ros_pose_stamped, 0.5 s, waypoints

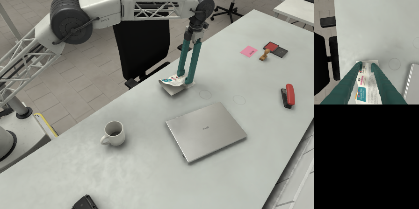R 510 1007 776, 0 0 -100, 98 -21 0, 48. Camera 943 306 1535, -41 45 -79, 70 71 4
pose: {position: {x: 0.5098, y: 1.0066, z: 0.7762}, orientation: {x: 0.779, y: 0.627, z: -0.001, w: 0.000}}
gripper: {position: 0.0481}

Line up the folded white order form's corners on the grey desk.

pose: {position: {x: 0.5301, y: 1.0013, z: 0.7727}, orientation: {x: 0.852, y: 0.523, z: -0.002, w: -0.001}}
gripper: {position: 0.0471}
